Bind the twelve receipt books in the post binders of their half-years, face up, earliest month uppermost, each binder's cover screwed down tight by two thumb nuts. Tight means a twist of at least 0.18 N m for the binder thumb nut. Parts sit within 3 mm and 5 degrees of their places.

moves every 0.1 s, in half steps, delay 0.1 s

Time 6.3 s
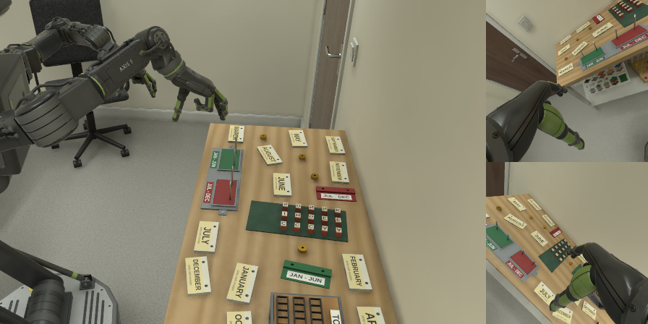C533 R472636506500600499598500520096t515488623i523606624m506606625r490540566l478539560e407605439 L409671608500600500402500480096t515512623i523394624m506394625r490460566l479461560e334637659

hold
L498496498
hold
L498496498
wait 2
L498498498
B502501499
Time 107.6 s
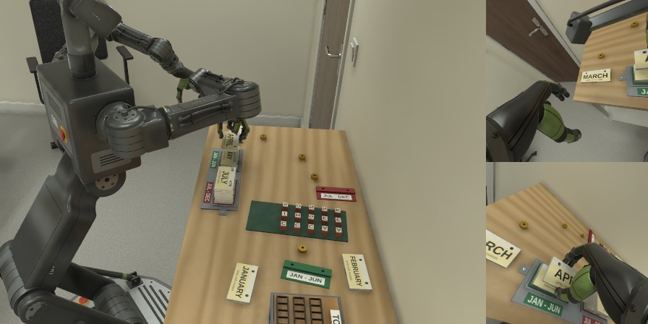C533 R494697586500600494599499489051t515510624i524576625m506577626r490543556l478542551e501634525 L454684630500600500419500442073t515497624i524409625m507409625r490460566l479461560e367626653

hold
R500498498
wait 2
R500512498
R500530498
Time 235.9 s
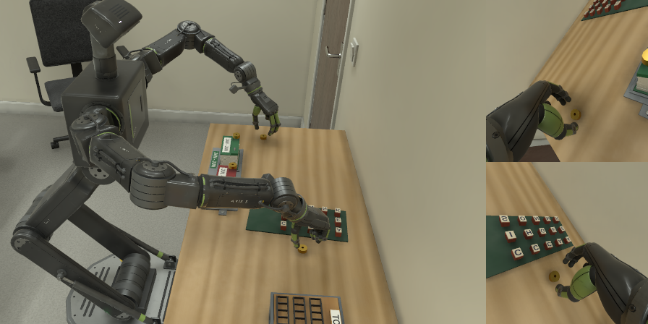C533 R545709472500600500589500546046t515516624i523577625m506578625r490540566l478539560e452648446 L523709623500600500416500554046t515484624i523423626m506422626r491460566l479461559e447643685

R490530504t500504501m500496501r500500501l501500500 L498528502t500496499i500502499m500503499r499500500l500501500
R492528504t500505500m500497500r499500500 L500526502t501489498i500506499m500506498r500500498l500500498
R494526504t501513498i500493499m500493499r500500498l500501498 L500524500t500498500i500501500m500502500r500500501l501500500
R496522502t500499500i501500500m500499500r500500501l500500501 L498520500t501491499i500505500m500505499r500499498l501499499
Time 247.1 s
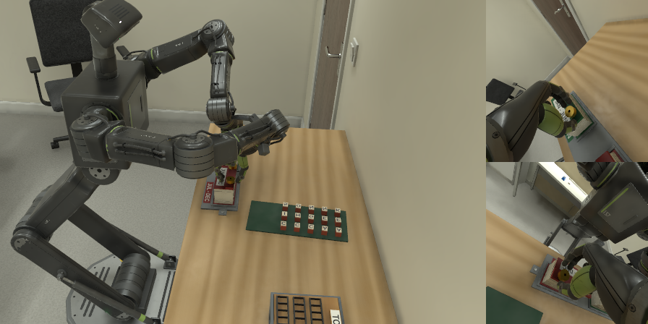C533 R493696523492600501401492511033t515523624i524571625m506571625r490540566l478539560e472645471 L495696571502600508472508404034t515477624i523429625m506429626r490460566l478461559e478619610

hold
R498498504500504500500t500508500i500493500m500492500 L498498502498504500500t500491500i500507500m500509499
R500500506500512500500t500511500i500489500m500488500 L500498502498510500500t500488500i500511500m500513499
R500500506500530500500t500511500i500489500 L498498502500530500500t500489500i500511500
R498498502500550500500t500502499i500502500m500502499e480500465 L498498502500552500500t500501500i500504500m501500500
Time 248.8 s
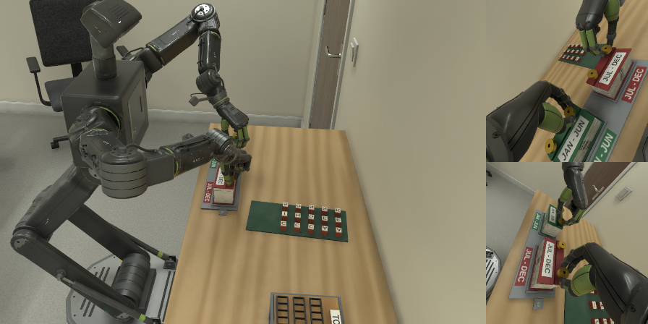C533 R494697524504600506546493589016t513532624i524564624m507561624r490541558l478540553e439635440 L496697572506600496421507561017t516469624i524438625m507437625r490460558l479460553e465619659

R494498504500550500500e500510498 L502500504498550500500r499499499l500499499
R494498504500544500500e508520500 L502498504500542500500
R496498504500540500500t507518494r500501499l500501499e514520501 L502498504500538500500e500502502
R498500504498538500500 L504498502498538498500t500479493r500498499
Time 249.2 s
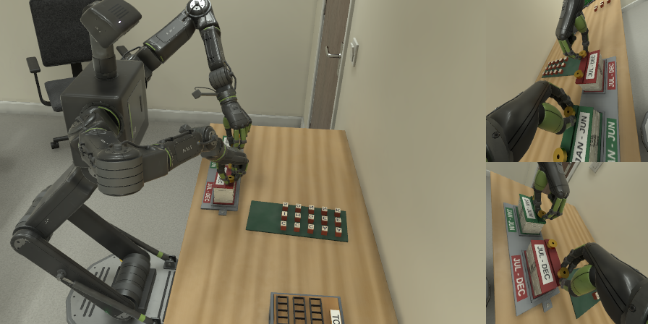C533 R494697523506600505576492565016t513532624i524564624m506560624r490542557l478541552e438635439 L496697572504600494449507586017t516469624i523438625m507437625r490458557l478458551e461614659

R498500506498538500500e523508511 L502498502498538500500e518580539
R498498506498542500500 L500498502500544500500e522596537
R496498504498556500500 L500500502500558500500e527612527
R498500504498570500500 L500500502500570498500e534614504
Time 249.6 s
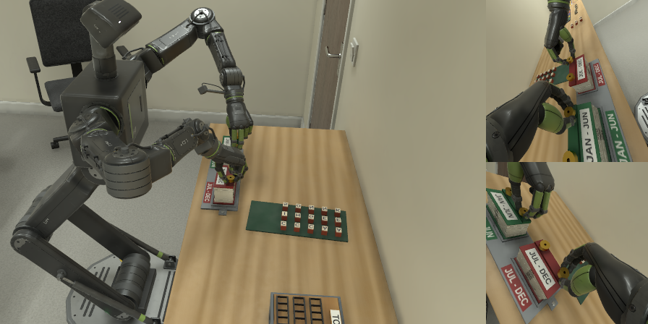C533 R494697523507600503591492540016t514531624i524564624m506560623r490542556l478542551e442636441 L496697572501600493475507597017t516469624i523438625m507437625r490457556l478458551e464627666

R498500504498582500500 L500498502498582500500
R498500504498594500500 L500498502498596500500
R498500504498604500500e592474612 L500500500498606500500
R500498504496608500500e580472618 L500498498500608500500
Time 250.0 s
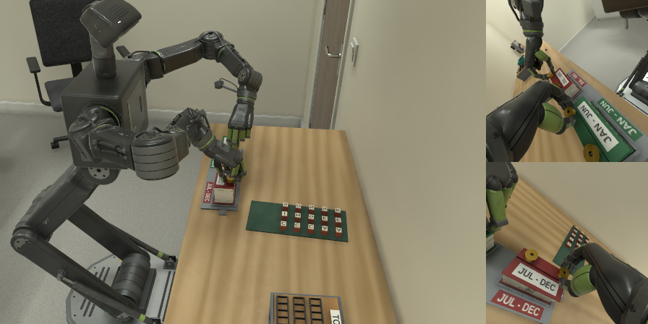C533 R493697523507600500598493483016t514531624i524564625m506560623r490542556l478542551e457632454 L496697572498600493533508594017t516469624i523438625m507437625r490457556l478458551e472646662

R500496504496608500500e556448623 L500498498500608500500
R498498504496608500500e534436618 L498498498500608500500e547502390
R498496502496600500500e519442603 L496498498502600500500e533490396
R500496500498582500500e506456580 L496498496502582500500
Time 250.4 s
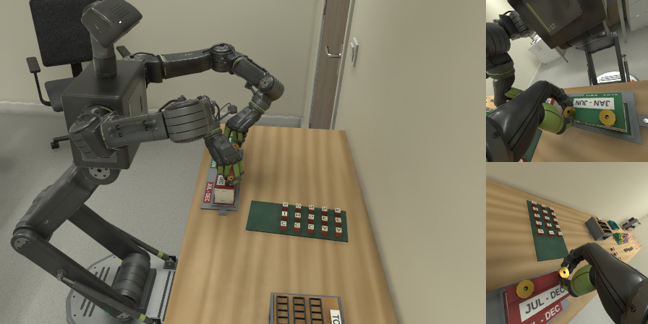C533 R493697524504600495557493418016t515532624i524564625m506560623r490542556l478542551e469622478 L496697572493600495590508543017t516469624i523438625m507437625r490457556l478458551e482649642

R500496498498556498500 L496498496502556500500
R498496498498526500500 L496498498502528500500
R498498498498508500500
hold
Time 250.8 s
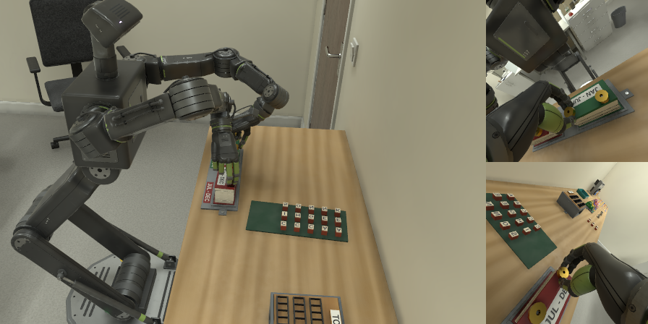C533 R493697524502600493519493402016t516531624i524564625m506559623r490542556l478542551e470617488 L496697572492600499600508503017t516469624i523439625m507437625r490457556l478458551e485649631

Lt499479493
R500496498t503510497i499494498m500497498 Lt499488497i500504499m499506498
Rt500501500i500499500m500499500 L496496498t500499500i500501500m500501500
R498494498498488500500t500498500i500502500m500502500 L496496498502490500500t500502500i500498500m500498500
R498496498500466500500t500497500i500504500m500504500e489488489 L496496500502466500500t500503500i499496500m501496500e495496528
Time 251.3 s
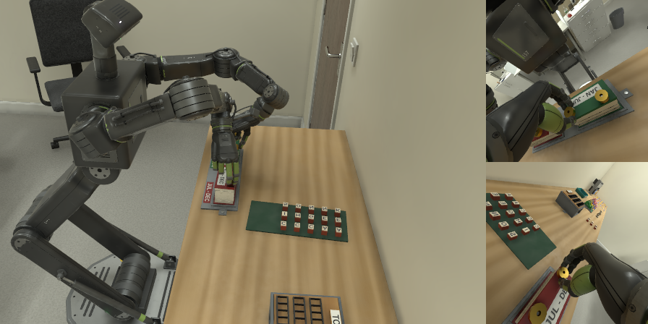C533 R493697524502600493518492402017t515530624i524564625m506560623r490542556l478542551e470617489 L496697572492600499600508502018t516471625i524438625m506437625r490457556l478458551e485648630

R498496498500440500500t500495500i500507500m500508501r500499502l500499501 L498496502502440498500t500506500i500492500m500492500r500501502l500501501
R498494498500414500500t501495500i500505500m500509501r500499504l500499502 L498494504502414498500t499506499i500492500m500494500r500502504l501502503e476494583
R498494500500398500500t500495500i500502501l501498505 L498494502500398500500t499504499i500495500r500503505l501503504
R498494500500392500500t500498500m500503501r500499507l501499503e453498406 L498496502500392500500t500501500r500501506l501501505e455490602
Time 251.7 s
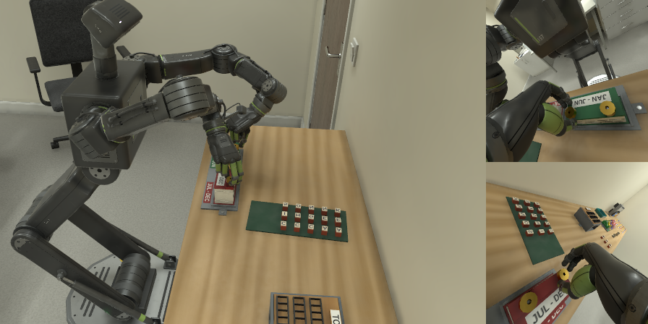C533 R493696523505600494556492418030t515525624i524571625m506567624r490541558l478541552e466614483 L496696572493600497591507542031t516477625i524431625m507430625r490458558l478459552e483648641

R496496500500392500500r500499505l501498505 L498498502500392500500r500500504
R498496498502392500500r500499505e428526383 L498496502500392500500t500499500r500499503l500500502e442472587
R498498498502400500500l500499504 L496498502500398500500r500500502l500500502
R498496498502414498500l500500502 L496498500500414498500r500500502e456452544
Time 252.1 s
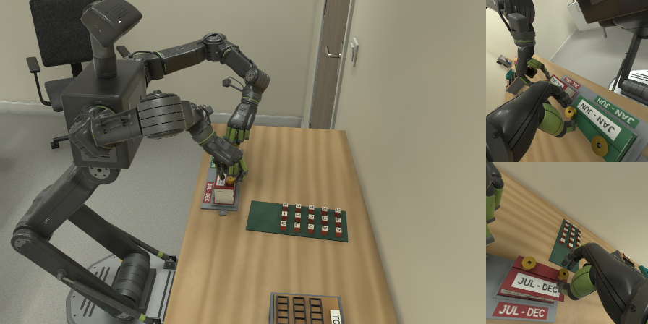C533 R494696524507600499598493483033t515522624i524570626m506570625r490540565l479539557e454616461 L496696572497600493534507594034t515478625i523429625m507429625r490459563l479461557e472644661

R500496498502426498500 L498498500500426498500l500500502e465434520
R502496498500434500500 L500496500498432500500r500501501
R502498500500442500500e465500476 L498496500498440500500r500501501
R500498500502448500500 L496498500500448500500e487446487
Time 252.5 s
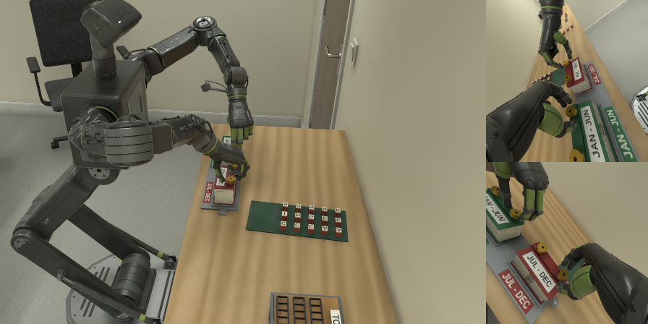C533 R493696524507600503592493539033t515522624i524570626m506570625r490540566l479539559e441623446 L496696572502600493477508597033t515477624i523429625m507429625r490459565l478461559e464631667

R500498500502450498500 L496498500500450500500e498480492
R502496500500450498500e492502494 L496498500500450500500e506510500
R502496500500452498500e499528486 L498498500500450500500
R502498500500450498500e505556478 L500498500500448500500
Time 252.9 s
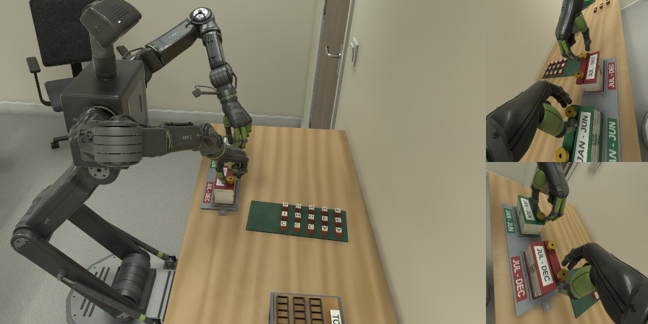C533 R494695524505600505571493570033t515522624i524570626m506570625r490540566l479539559e437621444 L496696572504600494443508582033t515477624i523429625m507429625r490460566l478461560e463626666

R500500500500450498500e511568479 L500496498500448500500
R498500500500450500500e517566487 L498498498500448500500
R498498502500436500500e530568497 L498498498500438500500
R498498504500418500500e547572510 L498498500500420500500
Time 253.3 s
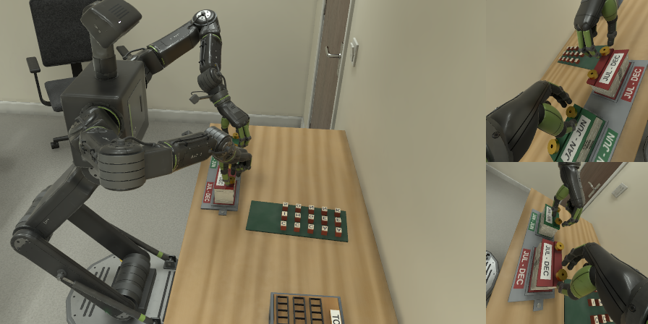C533 R494696524503600507541493591033t515522624i524570626m506570625r490540566l479539559e440634440 L496696572506600496417508555033t515477624i523429625m507429625r490460566l478461560e467626661

R498500504500406500500 L498498500502406500500
R498500502500398500500 L498498498502398500500
R496498504500394498500 L498498498502394500500e536488376
R496498504500392498500 L498500500502392500500
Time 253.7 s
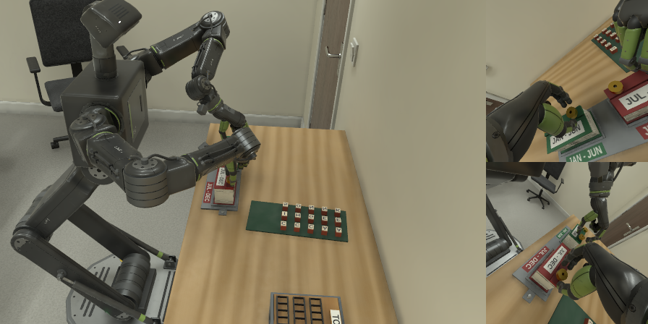C533 R494696524498600507477493597033t515522624i524570626m506570625r490540566l479539559e452645446 L496695572508600500401508493033t515477624i523429625m507429625r490460566l478461560e476622641

R494500504500392500500e576502582 L498500500502390500500e521510397
R496502504500392500500e568492589 L496502500502390500500e507500406
R496502502498400498500e554488583 L496502500500400500500e494484420
R496502500498418498500 L498500500500420500500e489478438
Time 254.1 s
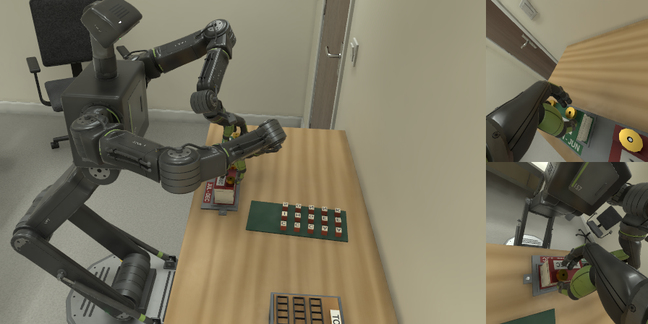C533 R493696524493600505415491551033t515522624i524570626m506570625r490540566l479539559e467646462 L496696571505600506436508424033t515477624i523429625m507429625r490460566l478461560e480622619

R496500500498446498500 L498498500500446500500e488480459
R498500502498474500500 L498498500500474500500
hold
hold
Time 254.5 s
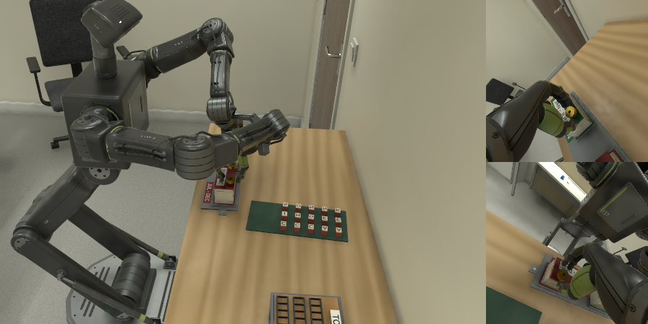C533 R493696524492600502401492511033t515522624i524570626m506570625r490540566l479539559e473645472 L496696571502600508473508404033t515477624i523429625m507429625r490460566l478461560e478618609

L498500502
R498498500498502498500t500510500i500488500m501490500 L498500502500502500500t500490500i500510500m500511500
R496500500498506498500t500512500m501488500 L498502504500506500500t500489500i500511500m500512500
R496502502500518498500t500511500i499493499m500493500 L498502504500518500500t500492500m500508500
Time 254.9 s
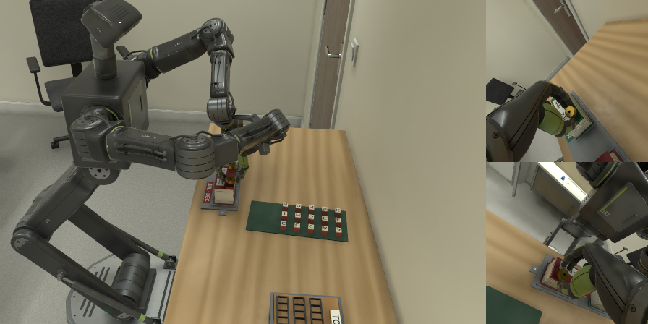C533 R493696524492600501401492512024t515526624i524565626m506565625r490540566l479539559e473645472 L496697571502600508472508404023t515473624i524434626m507435626r490460566l478461560e478618610

R498500502500538500500t500501500i499497499m500499500 L498500504500538500500t500496498i500500499m499500498r500500499l501500499
R498500502500562500500t501509497i499494498m499497498r500500499l500500499e474500455 L498500502498562500500t501487495i499503498m499503497r500500497l501500497
R498500502500586500500t502516494i498490497m499492496r500500497l501500497 L498500504498586500500t502479493i499507497m499506496e488476547
R500498502500602500500t502517495 L498498506500602498500t501481494i499508497m500507497r500500497l501500497
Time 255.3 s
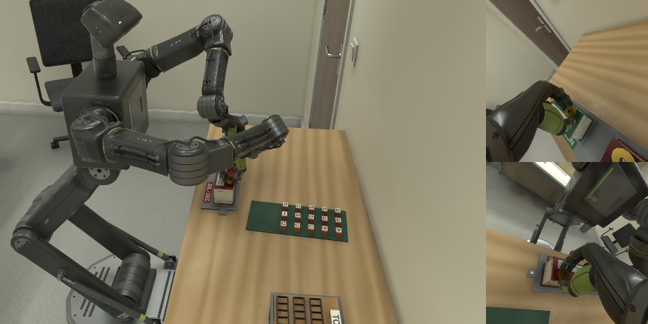C533 R493697524494600503411493545019t514528625i524561626m506562625r490540565l479539559e469646466 L496697571504600506441507419018t516470624i524436625m506437624r490460564l479461558e477616613

R500498502502606500500r500500497l501501497e432496419 L498498506500606500500t501481494i499510497m500508497r500500497l501500498
R502498502502606498500t502515496r500500497l501500498 L498498506500606500500t500482494r500500497l500500498
R502496502500608498500l500500498 L500498506498606500500r500500497l500500498e478506617
R500496502502602500500t503515496r500500497l500500498 L500498504498602500500r500500497l500500498
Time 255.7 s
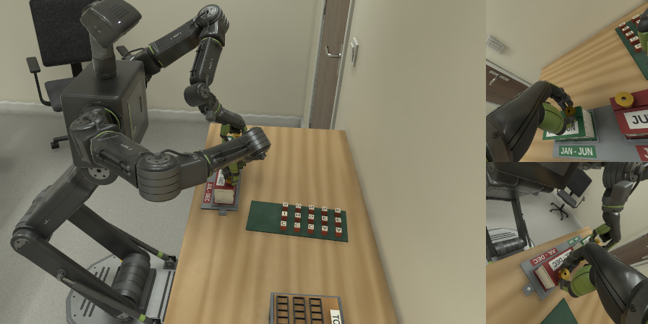C533 R493697524498600506468493595018t514529624i524561626m506562625r491540561l479539555e456644449 L496697571508600501402508484017t516469624i524436625m506438624r490460561l479461555e474613631

R500496502502590500500t503516495l500500498e436478459 L498498504498592500500e467520608
R500496500502582500500t503515496r500501497l500501498e449464474 L500500504498582500500r500499498l500499498
R500496500502574500500l500501498 L500498504498574500500
R498496500500566500500 L500498504500566500500
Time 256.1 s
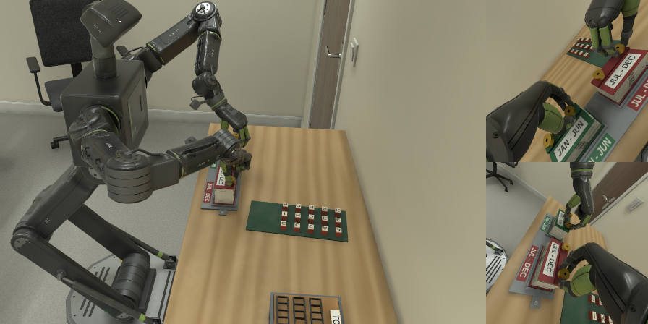C533 R494697524503600507532493594018t515529624i524561626m506562625r491540558l479540553e442639440 L496697572507600496413508548017t516469624i524436625m506438624r491460558l479460553e467617653

R496496502500562500500r499501499l500501499 L500500504500562500500i498510497r499499499l500499499e473492527
R496496502500558500500t502515496r499501499e494494498 L500500502498558502500
R496496502500548500500l500501499e502516496 L500498502498546502500e481460485
R498496502500540500500t503516495r500501499 L500498502498536500500t499482494r500499499l500499499e491472484
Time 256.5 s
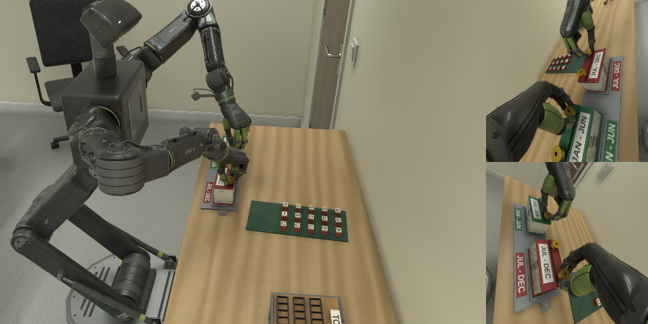C533 R493697524505600505569493572018t514529624i524561626m506562625r490541557l478541551e438634439 L496697572504600494442507581017t516469624i524436625m506438624r490459557l478459551e462615659

R498496502500534500500e510518502 L502498502500532498500t499486496i498508498m500506498e502508506
R498496502500534500500t503515496r500502499 L502498502500534498500t499488497i498507498m500504499r500498499
R500498502500534500500 L500500502500534500500
R500498502500536500500 L500500502500536500500t499484495i499509497m500506498e520588539
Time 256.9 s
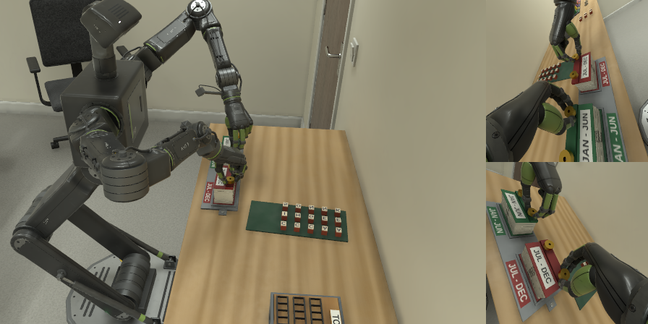C533 R494697524507600504586492551018t514529624i524561626m506562625r490543556l478542551e440638440 L496697572503600493463508593018t515469624i523436625m506437625r490457556l478458551e462616660

R498498502500550500500 L500500500500550500500t500482494i499510497m500507497e526610535
R496498502498566500500 L500500500500568500500t500481494m500508497e533620516
R496498502498578500500 L500500502498580500500e536608494
R498498500500590500500t503518495i499491497m500492497 L498500502498592500500
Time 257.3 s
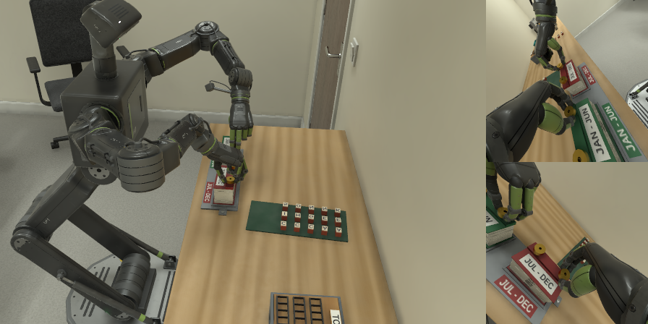C533 R494697524508600500599492513018t514529624i524561625m506562625r490543556l478542551e448636445 L496697572499600493503507600017t515469624i524436625m506438625r490457556l478458551e467637667

R498498500500602500500t504520494i498490497m500491497 L498500500500602500500
R496500500498608500500t504522493i498489496m500490496e584478612 L498500498500608498500
R496500500498608502500e560448621 L498500496500608498500
R496498500498608502500e534424622 L498498496500608500500
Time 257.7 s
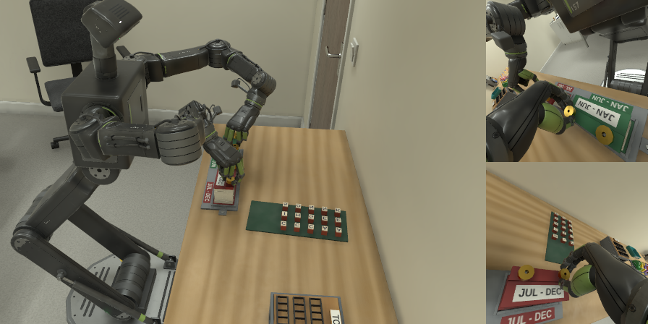C533 R494697524507600496582492444017t514529624i524560625m506562625r490543556l478542551e465631464 L496697572495600494570508571017t515468624i524436625m506437625r490457556l478458551e477649655

R496498498498606500500e517428611 L496498496500604500500e537492394
R496498498498588500500e508452584 L496498498502586500500
R496498498500564500500e501466558 L496498498502564498500
R498498498500534500500 L496500498502534498500
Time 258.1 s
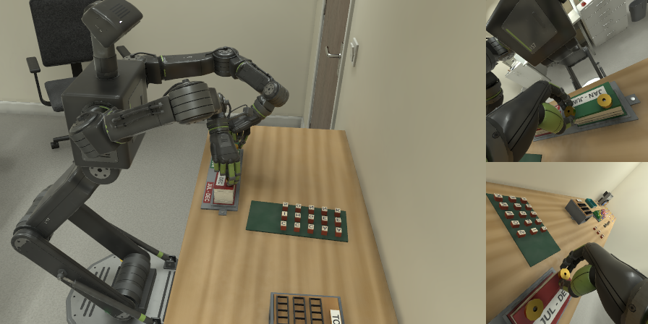C533 R493697524503600492528491404017t514529624i524560625m506562625r490543556l478542551e470618486 L496697572491600498599509512017t515469624i524436625m506437625r490457556l478458551e485649635

R498498500500512500500t504515496i498493498m500493497 L496498500502512498500
hold
hold
R498496500t502511497i499494498m500495498 Lt500487496i498507498m500505498
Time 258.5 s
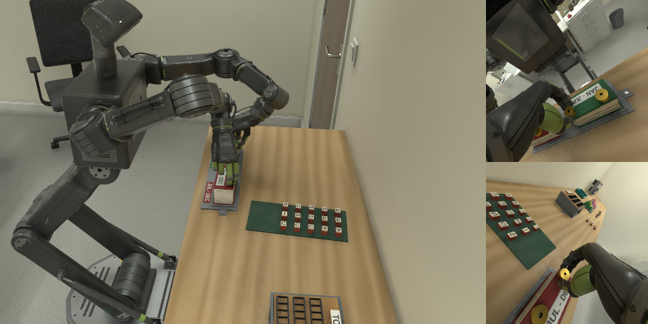C533 R493697524502600492518492402018t515529624i524561626m506562625r490543556l478542551e469616490 L496697572491600499600509502017t515469624i524436625m506437625r490457556l478458551e486649631

R498496500500496500500t500503499i500498499m500499499 L498498500502496498500t500496499i500502499m500502499
R498496498500476500500t499499500i500501500m500501500 L498498500502476498500t500501500i500499500m500499500
R498496498500450500500t500497500i500503500m500503500e485486479 L496496500502450498500t500503500i500496500m500496500e490496545
R496494500500422500500t500496500i500507500m500506500 L496496502502422498500t500505500i500495500m500494500
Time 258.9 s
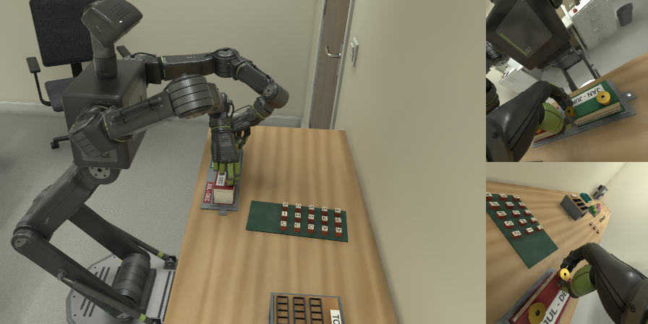C533 R493697524503600492530492405021t515526625i524562626m506563625r490543556l478542551e469615489 L496697572492600498599508513020t514471624i524435625m506436625r490457556l478458551e485649632

R496494500500402500500t500494500i500509500m500508500r500499502l500499501 L498494504500402500500t501506500i500494500m500493500r500501502l500501501e469494596
R498494500500394500500t500497500r500498506l501498505 L498494504500392500500t501506500i500497500m500496500r500502506l501502505
R498494498500394500500t500499500r500498504l500498504e447504398 L498496502500390500500t501503500r500502504l500502504e451486601
R498496498500392500500r500498506l500499503 L498498502500392498500r500501506l501502506
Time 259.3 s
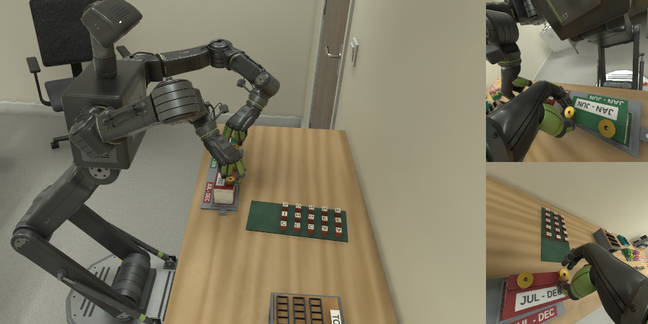C533 R493696524507600495585492448034t514522624i524571626m506571625r490542560l479540554e462613476 L496696572495600495566508575033t515478624i524430625m506430625r490459560l478460554e479648650

R498498498502394500500t500501500r500499505l501498503e426532383 L498496502500394498500t500499500r500501505e444464577
R498498498502408500500l501499503 L498496500498406500500r500501505l501500504e450448552
R500496498502422498500 L498496498498422500500r500500502l500500502
R500498500500430500500r500500501l500500501 L498498500500430500500r500500501
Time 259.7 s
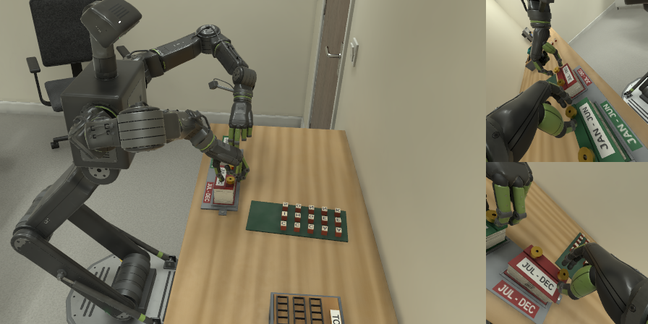C533 R493696524508600501598492516034t515522624i524571626m506571625r490540565l479538558e448618454 L496696572500600492500508600033t515477624i524430625m506430625r490460565l479461559e468640666

R500498500500440500500r500500501l500500501e460506470 L498498500500438498500e478430495
R502498500502448500500e471488487 L496498502500448500500
R500496500502452500500l500501501 L496498502500452500500e492468494
R500496500500454498500 L496498500500454500500e502504500
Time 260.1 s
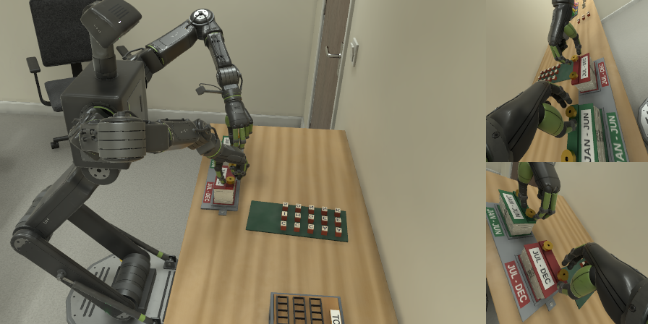C533 R494696524506600504582493556034t515522624i524571626m506571625r490540566l479538559e439620446 L496696572503600493459508591033t515477624i524430625m506430625r490460566l478461559e463626666

R502496500500454498500e494506494 L498498500500452500500e512526501
R502496500500454498500e501540478 L500498500500452500500e516532497
R500498500500454498500e507566472 L500498500500452500500
R498500500500454500500e513572475 L498498498500452500500
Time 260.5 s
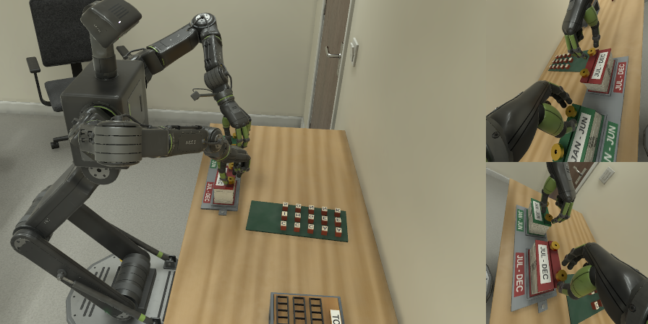C533 R494696524505600506559492580034t515522624i524571626m506571625r490540566l479539559e437621444 L496696572505600494431508571033t515477624i524430625m506430625r490460566l478461559e465630666

R498500500500452500500e517570483 L498496498500452500500
R498500502500438500500e530576493 L498498498500440500500
R498498504500420500500e546576508 L498498500502422500500
R498498502500406500500 L498498498502406500500
